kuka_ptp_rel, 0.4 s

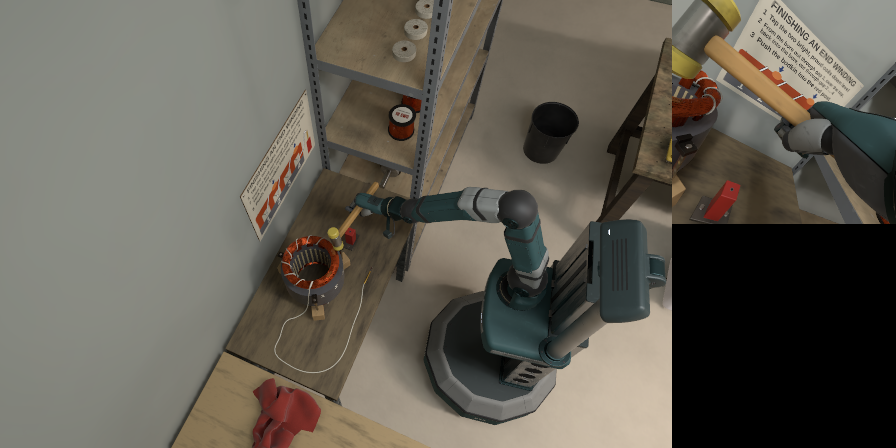R joints 15 13 124 -19 8, 623 -128 979, 44 -3 -90, 84 -33 43, 0, tips 37 78 95, 19 44 67, 5 41 65. Torso joints 542. Base. Camera 376 693 2517, 17 -44 -88, -97 -25 -6

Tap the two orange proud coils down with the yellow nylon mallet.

PTP_REL {A1 0.15, A2 -3.58, A3 3.23, A4 3.08, A5 1.68}
